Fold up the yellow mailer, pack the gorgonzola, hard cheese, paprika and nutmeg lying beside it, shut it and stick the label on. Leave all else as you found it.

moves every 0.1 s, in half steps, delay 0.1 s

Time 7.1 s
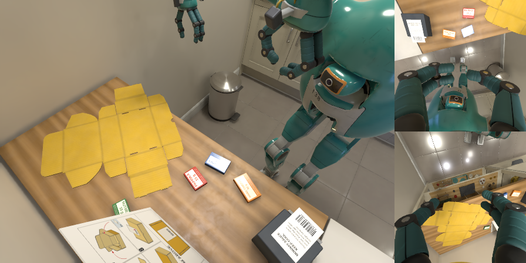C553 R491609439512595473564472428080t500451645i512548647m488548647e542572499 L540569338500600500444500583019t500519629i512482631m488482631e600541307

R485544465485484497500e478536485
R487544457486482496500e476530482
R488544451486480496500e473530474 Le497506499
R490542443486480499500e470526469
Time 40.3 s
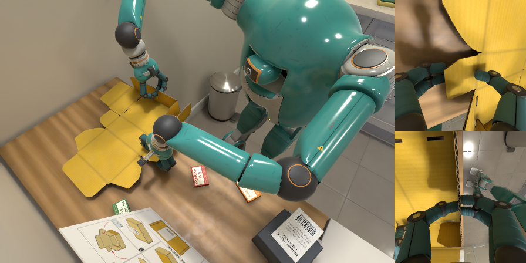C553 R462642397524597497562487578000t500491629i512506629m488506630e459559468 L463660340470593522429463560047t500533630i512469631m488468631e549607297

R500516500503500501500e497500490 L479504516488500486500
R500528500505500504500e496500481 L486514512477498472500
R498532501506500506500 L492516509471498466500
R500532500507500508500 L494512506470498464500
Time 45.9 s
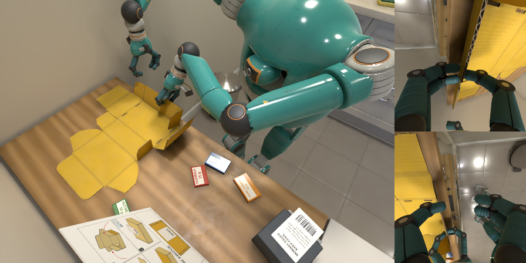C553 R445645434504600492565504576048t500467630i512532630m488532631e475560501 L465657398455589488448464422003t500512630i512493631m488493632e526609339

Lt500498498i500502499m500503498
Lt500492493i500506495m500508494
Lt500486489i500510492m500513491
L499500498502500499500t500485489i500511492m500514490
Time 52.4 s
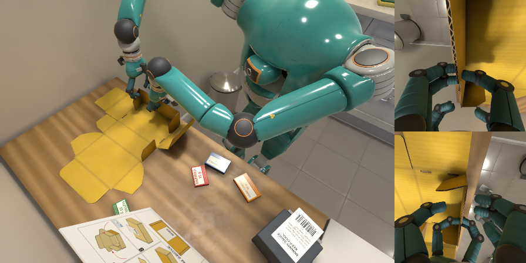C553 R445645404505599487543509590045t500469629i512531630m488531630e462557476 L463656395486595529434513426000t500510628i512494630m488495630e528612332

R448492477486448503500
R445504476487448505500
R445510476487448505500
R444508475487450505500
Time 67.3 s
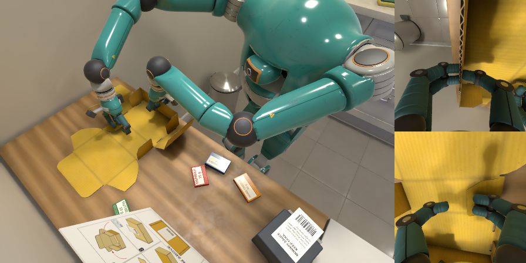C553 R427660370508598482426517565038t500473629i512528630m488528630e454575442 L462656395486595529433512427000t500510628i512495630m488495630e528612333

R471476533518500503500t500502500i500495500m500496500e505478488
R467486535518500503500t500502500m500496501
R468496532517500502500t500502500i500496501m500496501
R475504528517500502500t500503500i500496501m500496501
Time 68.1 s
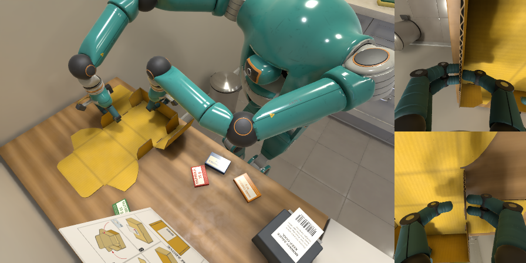C553 R418657382505600505426500567022t500479630i512518631m488518631e455573436 L462656395486595529433512427000t500510628i512495630m488495630e528612333

R493500504t500504500i500495500m500495500
R495500503t500504500i500495500m500495500
R495500503t500504500i500495500m500495500
R495502503t500504500i500495500m500494500
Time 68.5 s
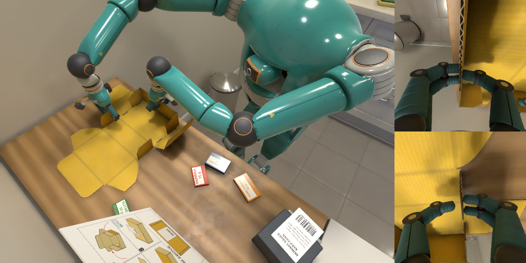C553 R416657383504600505426500567012t500483630i512512631m488512631e455573437 L462656395486595529433512427000t500510628i512495630m488495630e528612333

R495500503t500504500i500495500m500494500
R496500505t500505500i500495500m500494500
R496500505t500505500i500496500
R497502502t500505499m500499499
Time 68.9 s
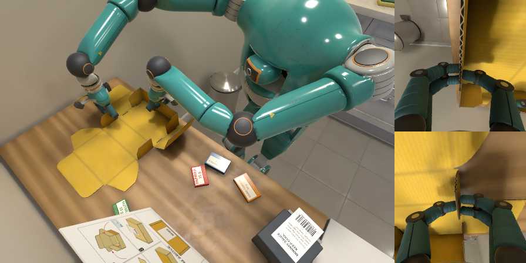C553 R416657384504600505426500567001t500488630i512506631m488506632e455573437 L462656395486595529433512427000t500510628i512495630m488495630e528612333

Rt500505496i500495497m500494496
Rt500511491i500490493m500489492
Rt500515488i500486490m500485490
Ri500487491
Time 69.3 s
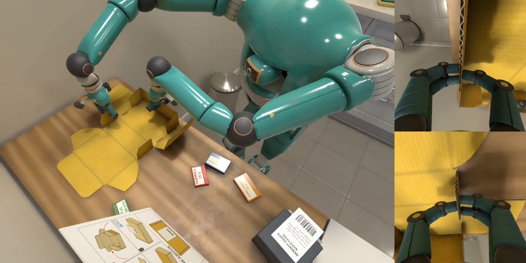C553 R415657384504600505426500567000t500490629i512505630m488505630e455573437 L462656395486595529433512427000t500510628i512495630m488495630e528612333

Rt500515489i500486491m500485491
R500498500498500501500
R503498505486500512500
R509498511473498525500
R514498517465498532500
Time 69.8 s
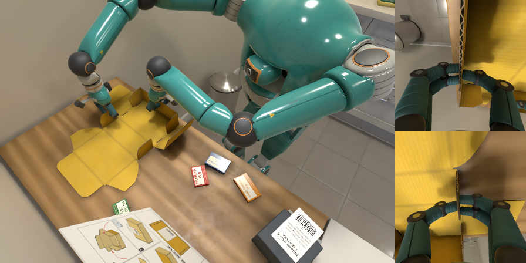C553 R416657384500600501426499567000t500490629i512505631m488505630e455571441 L462656395486595529433512427000t500510628i512495630m488495630e528612333

R515500519462500531500
R517502518464500530500
R518504520464500530500
R519508521469500522500
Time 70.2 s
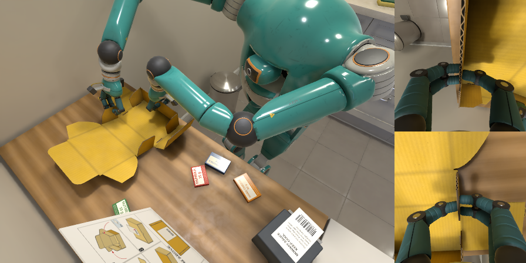C553 R418655387476594475425498566000t500490629i512505631m488505630e456564462 L462656395486595529433512427000t500510628i512495630m488495630e528612333

R521512520477498516500
R521516520484498512500e509512543
R521522520485500511500e508516537
R518526520489500509500e506526534
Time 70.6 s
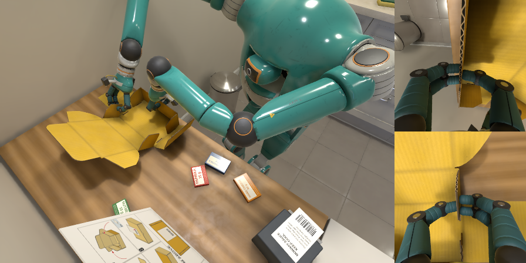C553 R421655390462583458425499566000t500490629i512505630m488505631e459565474 L463656395486595529433512427000t500510628i512495630m488495630e528612333

R518528520491498508500e506532534
R513526515e503522517
hold
R505516501
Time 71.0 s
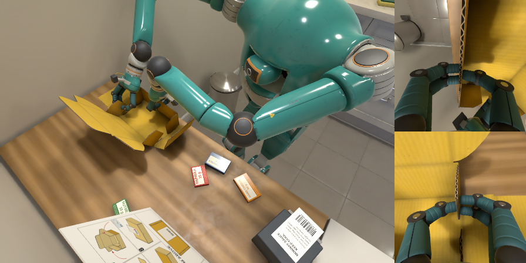C553 R423657393457576452425499566000t500490629i512505629m488505631e460570481 L463656395486595529433512427000t500510628i512495630m488495630e528612333

hold
hold
R509520508
R513524515503500498500
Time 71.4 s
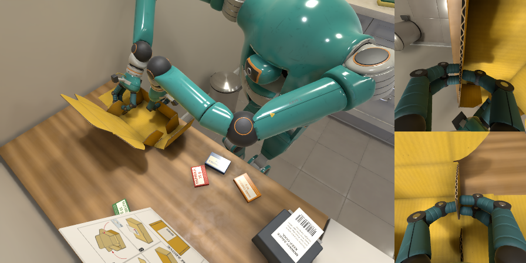C553 R423657393457576452425500566000t500490629i512506629m488505631e460570481 L463656395486595529433512427000t500510628i512495630m488495630e528612333

R515528514502500499500m500485488
R513528511500498500500
R510532510497498502500
R508532507495498503500
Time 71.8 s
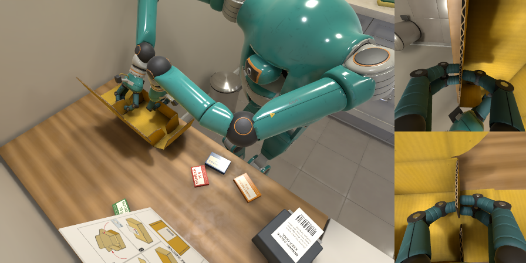C553 R425660395456575451426500567000t500490629i512506629m488505632e461572483 L463656395486595529433512427000t500510628i512495630m488495630e528612333

R507526505498498501500i500486493
Lt500484488i500512493m500513493
hold
hold
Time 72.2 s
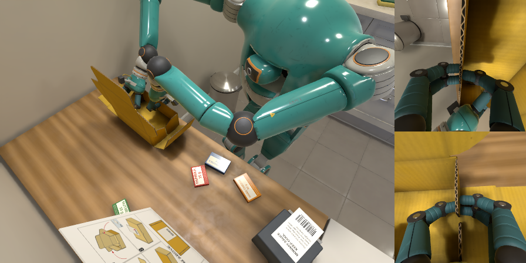C553 R425662396454572449425500567000t500490629i512506629m488505631e461575485 L463656395486595529433512427000t500510628i512495630m488495630e528612333

R503520501499500503500
R503520501496500505500
Rm500486490
hold
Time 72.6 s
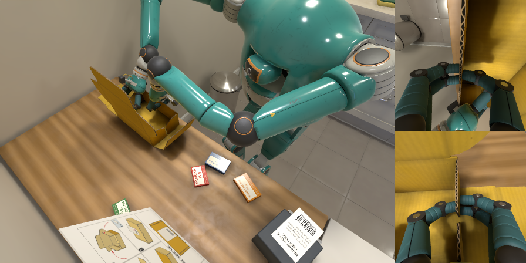C553 R425661395453571448426500567000t500490629i512506630m488505631e461575485 L463656395486595529433512427000t500510628i512495630m488495630e528612333

hold
Lt500492495i500507497m500507497
Lt500499500i500501500m500501500
Lt500502500i500499500m500499500
Lt500503500i500497500m500497500
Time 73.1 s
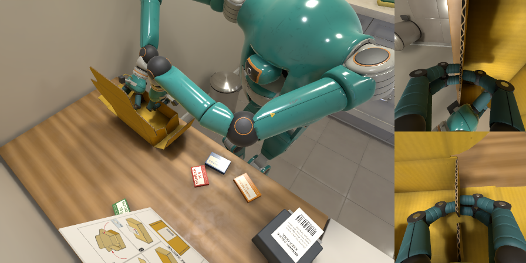C553 R426661395453571448426500567000t500490629i512506630m488505631e461575485 L463656395486595529433512427000t500511628i512495630m488495630e528612333

R504520502 Lt500504500i500496500m500496500
Lt500508502i500490500m500489500
Lt500515501i500480500m500481499
Lt500515501i500480501m500480500
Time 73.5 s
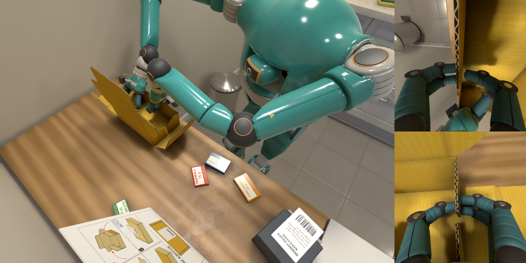C553 R426661395453571448426500567000t500490629i512505630m488505631e461575485 L463658395487595529433513427012t500517629i512488630m488487630e528612333

Lt500510500i500487501m500487500
hold
L500500500
L500496500
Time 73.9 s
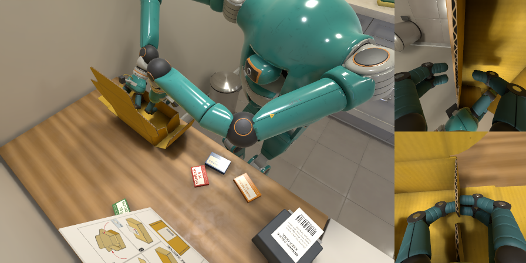C553 R426661395453571448425500567000t500490629i512505630m488505631e461575485 L463657395487595529433513427041t500530629i512472631m488471630e528612333

L501492497
L500486496
L500462496
L501422497
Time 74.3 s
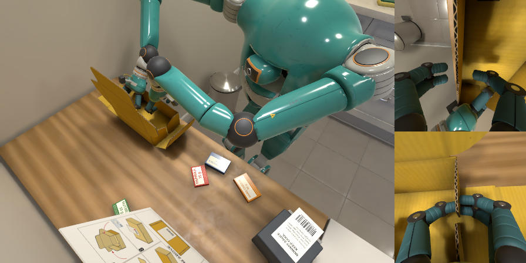C553 R426661395453571448425500567000t500490629i512505630m488505631e461575485 L463654394487595529433513427041t500530630i512472631m488471630e528611332

L505408485497508502500
L510424462490522503500
L516450443485534506500
L519470433480544509500e510480457
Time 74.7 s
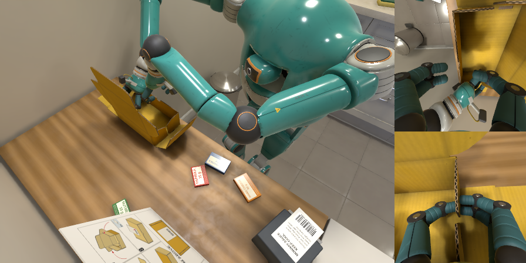C553 R426661395453571448425500567000t500490629i512505630m488505631e461575485 L465637388487596526425508434041t500530630i512472631m488471630e527602329

L522482430478548510500
L521484428478550510500
L521484428476550511500
L522486430476550511500
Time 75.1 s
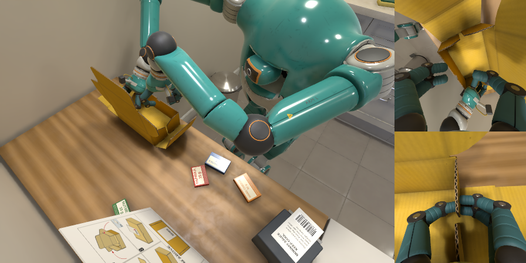C553 R426661395453571448425500566000t500490629i512505630m488505631e461575486 L470632373486598515406492466041t500530630i512472631m488471630e530598318

L524486429477550508500
L526488430477550508500
L533496433478550510500
L543506438478548510500
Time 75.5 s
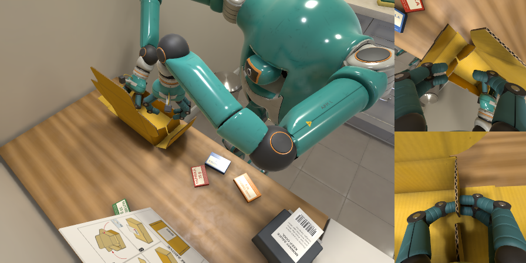C553 R426661395454571448425500566000t500490629i512505630m488505631e461575486 L476629357481598504402481506041t500530630i512472631m488471630e536593307

L552514445476548511500
L554518450476550511500
L557520451478550510500
L556520449478548510500
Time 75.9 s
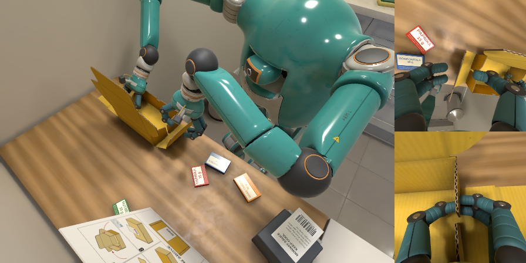C553 R426661395454571448425500566000t500490629i512505630m488505631e461575486 L487632345472596495414477545041t500530630i512472631m488471630e548593294

L543516462483538507500
L520508482492518502500
hold
hold
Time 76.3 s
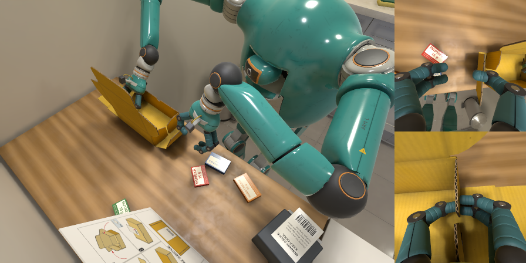C553 R426661395453571448425500566000t500490629i512505630m488505631e461575486 L495634338466594493427479565041t500530630i512472631m488471630e559593285

hold
hold
L505538504497496502500
L506570510494494506500
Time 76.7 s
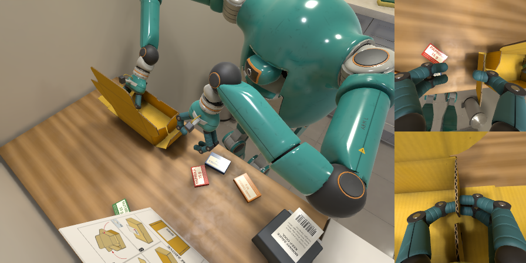C553 R426661395453571448425500566000t500490629i512505630m488505631e461575486 L494635338466594492427479564041t500530630i512472631m488471630e559593285

L488548523491494512500
L464510534490494519500
L452492541492494523500
L451492540494494526500
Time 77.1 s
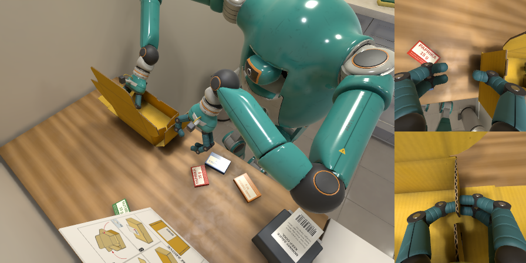C553 R426661395453571448425500566000t500490629i512505630m488505631e461575486 L490643344457589485426475563041t500529630i512472631m488471630e555600289

L449498543497492532500
L445508545501492534500
L447514544502492536500
L453516539505490536500
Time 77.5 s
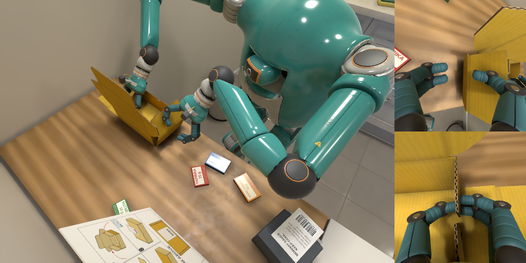C553 R426661395453571448425500566000t500490629i512505630m488505631e461575486 L478643353438576481430459559041t500529630i512472631m488471630e547604297

L458514531511494531500
L463512524513498523500t500502500i500499500m500499500
L472518519511500515500
L479524516507500508500
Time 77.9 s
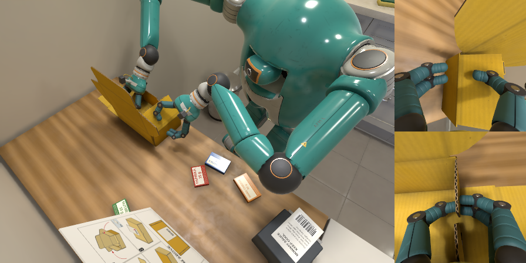C553 R426661395453571448425500566000t500490629i512505630m488505631e461575486 L470645360425563483438441552042t500530629i512471631m488471630e545612303

L479522516498500497500
L478518517487500485500t500499500
L483520514474502467500t500497500i500502499m500502500
L490526510465502455500t500494499i500505498m500504499e436436557
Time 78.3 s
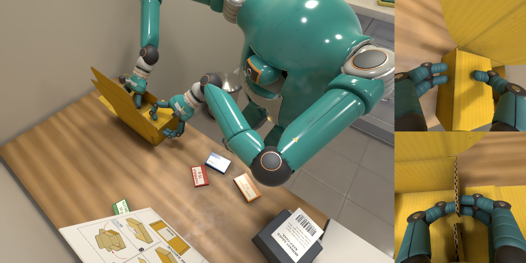C553 R426661395453571448425500567000t500490629i512505630m488505631e461575486 L466650363429567479435448555042t500530628i512471631m488470630e542614308

L496530505463500456500t500491498i500508498m500507498e442438559
L499530498466500462500t500495499i500504499m500504499e455454558
L502530496469500462500t500500501i500500501m500501500e464470558
L501526497469500462500t500501502i500499501m500501501e469480562
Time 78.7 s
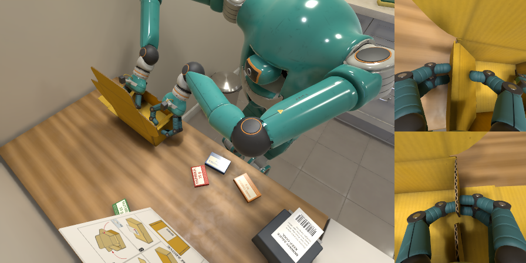C553 R426661395454571448425500566000t500490629i512505630m488505631e461575485 L465655363451578461425485564030t500524627i512477629m488475629e530602320

L502526499474500467500t500500501i500500501e474482559
L502522499479500475500t500498500i500501500e480478550
L502516496486498483500t500497500i500502500m500502500e488486535
L502512496492500491500t500497500i500502500
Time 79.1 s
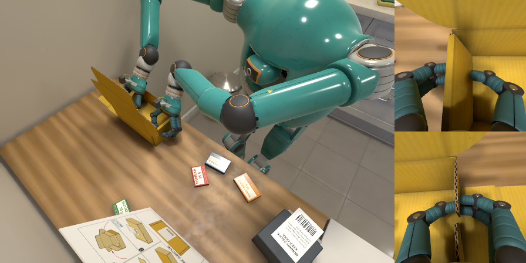C553 R426661395454571448425500566000t500490629i512505630m488505631e461575485 L466660363468578446424514564031t500525628i512476630m488476630e524598333

L502508496499500498500t500497500i500502500m500502500
L501502497505500504500t500497499i500503499m500502499
L501502497508500509500t500496499i500503499m500503499
L500500496511500515500t500496499i500503499m500503499
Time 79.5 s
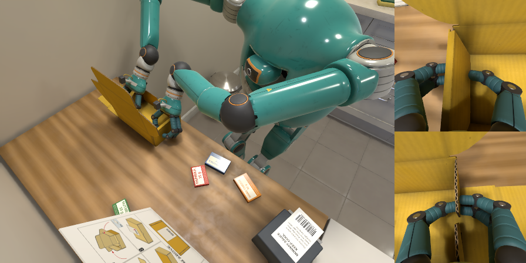C553 R426661395454571448425500566000t500490629i512505630m488505631e461575485 L467661362469578446424514564027t500522628i512479630m488478630e524597334

L501500497513500515500t500495499i500503500m500503500
L502500496516500516500t500495498i500503499m500503499
L501500497513500515500t500495498i500504499m500504499
Lt500494498i500504499m500504499
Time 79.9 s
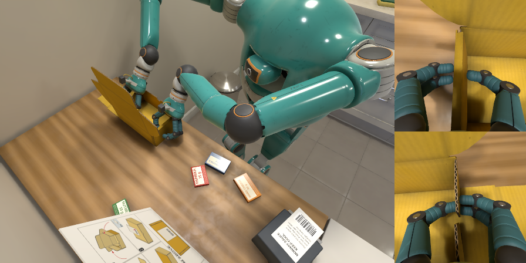C553 R426661395454571448425500566000t500490629i512505630m488505631e461575486 L467661362459579454424498565019t500519628i512483629m488481629e526598327

L500500500t500494498i500504499m500504499
Lt500494498i500504499m500504499
Lt500494498i500504500m500504500
R500500500500500500500 Lt500494497i500505499m500505499
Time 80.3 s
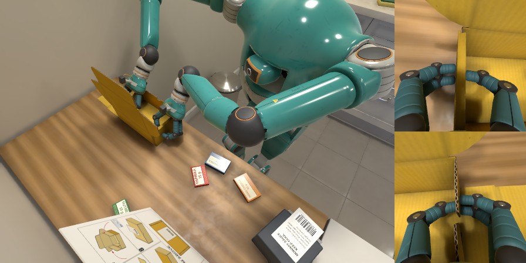C553 R426661395454571448425500566000t500490629i512505630m488505631e461575485 L467661362458579455424495564011t500514627i512486628m488486628e527599325

Lt500494498i500506499m500505499
R497504499 Lt500494498i500507498m500506498
Lt500494498i500507498m500506498
Lt500493497i500508497m500507498
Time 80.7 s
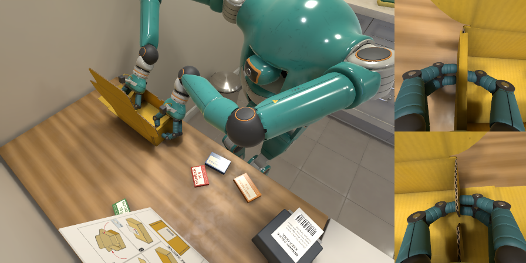C553 R426661395454572448425500566000t500490629i512505630m488505631e461575486 L467661361458579455424496564005t500510627i512488629m488488628e527599324

Lt500492496i500509496m500508497
L498502501506500506500m500509497
L499500503514500517500t500491495i500510495m500510496
L501498502515500519500i500511495m500511495
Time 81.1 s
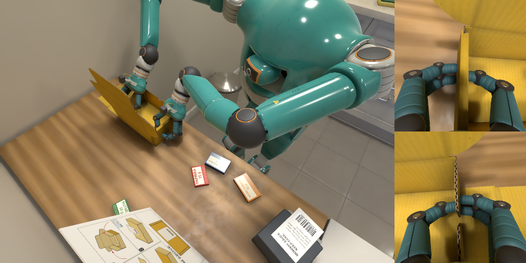C553 R426661395454572448425500566000t500490629i512505630m488505631e461575486 L467661361455578457424491564005t500510628i512489629m488487629e527599324

Lt500489493
L497500502505500504500
Lt500488491i500511493m500513493
hold
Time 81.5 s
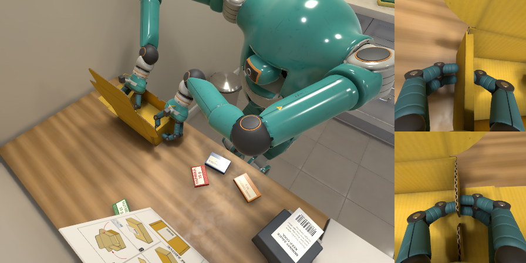C553 R426661395454572448425500566000t500490629i512505630m488505631e461575486 L467661362450578462425483563006t500511629i512490630m488487630e530600319

Ri500486491
Lt500486491i500512493m500514493
L499502503497500495500t500488492i500510494m500512494
L499504503490500487500t500490494i500509495m500510495
L499508503486500483500t500492495i500507496m500509496
L499514503486500483500t500494496m500508496
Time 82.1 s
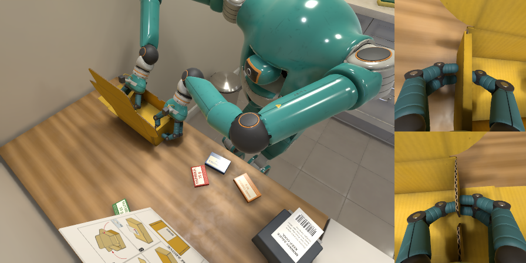C553 R426661395454572448425500566000t500490629i512505630m488505631e461575486 L467661362454578459424489564005t500511629i512489630m488488630e528599322

L501518502487502485500t500495497i500506497m500506497
L501524502490502487500t500496498
L501528502495500491500t500496499i500506498m500504498
L501528502m500504499
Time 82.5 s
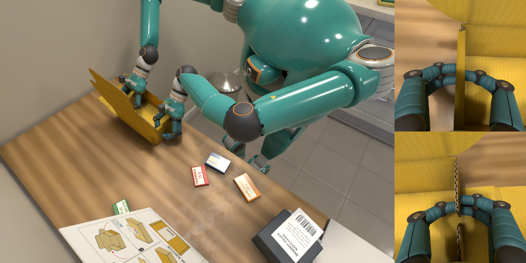C553 R426661395454572448425500566000t500490629i512505630m488505631e461575486 L467662361462578451424503565005t500511628i512489629m488489629e526598328

L501530502i500505499m500503500
L500528500498500497500
hold
Li500505498
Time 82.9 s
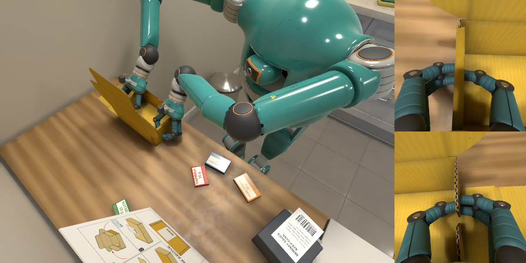C553 R426661395454572448425500567000t500490629i512505630m488505632e461575485 L468663362464580452424504565005t500510628i512488630m488489629e526599328

hold
L500518500496500505500t500494496i500507497m500506497
Rt500513491i500487492m500488492 L502506499501500509500t500491494i500510495m500509496
R507502492 L508502491501498509500
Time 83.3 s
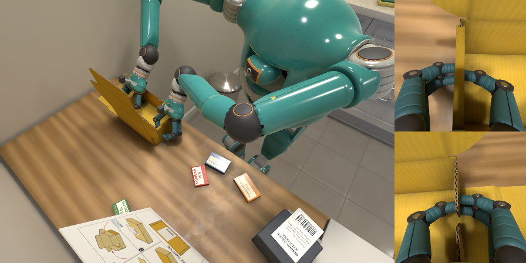C553 R426661395454572448425500566000t500490629i512505630m488505631e461575486 L468663362463580453424502565005t500510628i512488630m488488630e526599328

R519498480500500500500i500488492 L519502480t500490494i500510495
R529494470t500512492i500488493 L527502471498500504500
R530492464500500500500m500489493 L529502467
R528492465502500499500 L529504467m500509495
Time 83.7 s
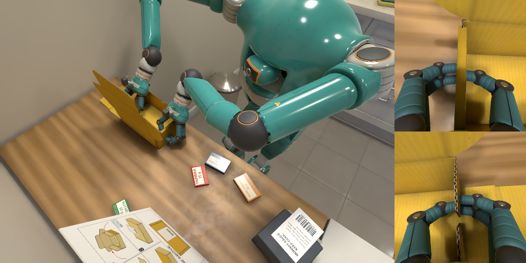C553 R430660391454572448426500567000t500490629i512505630m488505632e460576483 L472663357461580454424499565004t500510628i512489630m488489630e528599322

R529490467 L528504468
R525494474t500506496i500494496m500494496e492498477 L523504475
R514502488t500500499i500499500m500499500e495496482 L511504487
Rt500499500i500501500m500501500e498496492
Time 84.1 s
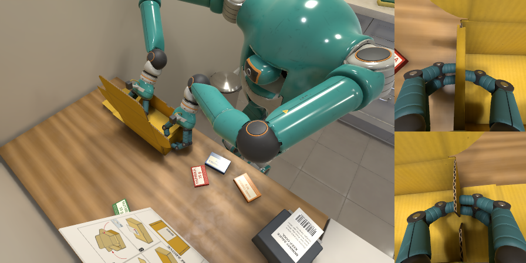C553 R436659385454572449426500567000t500490629i512505630m488505632e458576478 L477663352460579454424499565004t500510628i512489630m488489630e532598314

R498500501t500498500i500503500m500503500
R499492503t500497499i500504500m500504499
R504484507t500492500i500509500m500511499
R510466513505500493500t500485500i500517500m500518499
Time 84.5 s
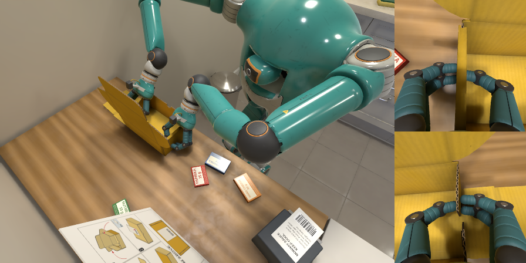C553 R436658385454572448425500567005t500487629i512509630m488508632e458575478 L477663352460579454424499565004t500510628i512489630m488489630e532598314

R512440521511496482500t500482500i500520500m500521499
R512422525516494475500t500488500m500515499 L502502499
R507420524516494472500i500509500
R497424523515494473500
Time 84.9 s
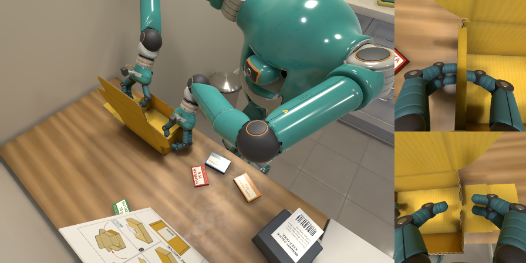C553 R439642390468583455424506565043t500469629i512529631m488530631e464562484 L477663352461579454423500564004t500510628i512489630m488489630e532598314

R474436531516494472500
R450450542518494471500
R434468549517492469500 L502502499501502506500
R424486553517492469500 L502502499506502510500
